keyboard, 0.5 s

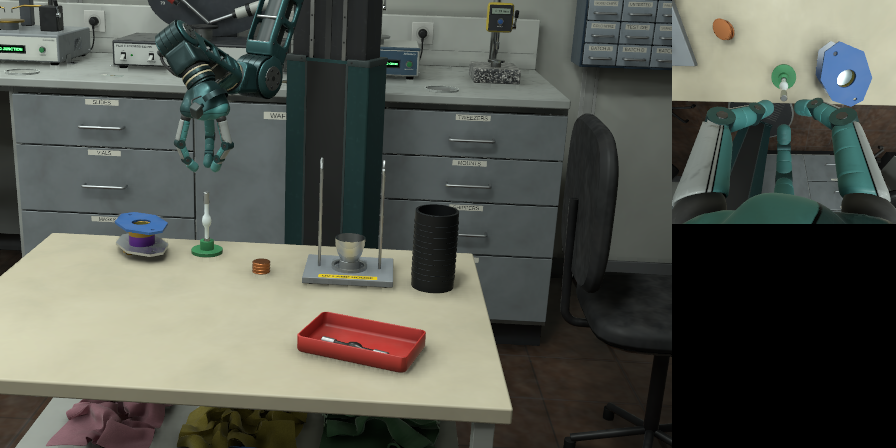R -245 413 1702, 0 100 0, -85 0 53, 30, tips 0 -23 152, 20 12 153, -20 12 153. Base. Camera 602, 1 30 95, 100 -3 0

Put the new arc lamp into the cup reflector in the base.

> f28 w1 x1
